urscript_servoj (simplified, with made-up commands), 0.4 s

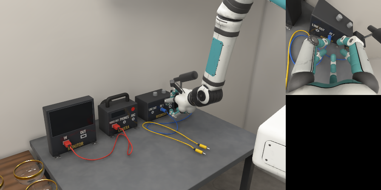R joints 22 61 108 -6 -48 110, 678 -233 98, 82 -26 -52, -44 -86 -27, 42, tips 0 -29 147, 27 -9 146, 17 24 147, -17 24 147, -28 -9 147. Torso joints 811. Base. Camera 34 603 573, 66 -65 -38, -70 -71 1
servoj([0.3877, 1.0583, 1.8847, -0.0976, -0.8330, 1.9159])
rq_move(187)
set_thumb([0.000, -0.029, 0.147])
set_index([0.027, -0.009, 0.146])
set_middle([0.017, 0.024, 0.147])
set_ring([-0.017, 0.024, 0.147])
set_little([-0.028, -0.009, 0.147])
set_torso([0.811])
set_base([0.000, 0.000, 0.0000])

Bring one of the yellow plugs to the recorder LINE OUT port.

servoj([0.2183, 1.0201, 1.9205, 0.5630, -0.8045, 1.7656])
set_thumb([0.000, -0.029, 0.146])
set_index([0.028, -0.009, 0.146])
set_middle([0.017, 0.023, 0.146])
set_ring([-0.017, 0.023, 0.147])
set_base([0.000, 0.000, -0.0002])
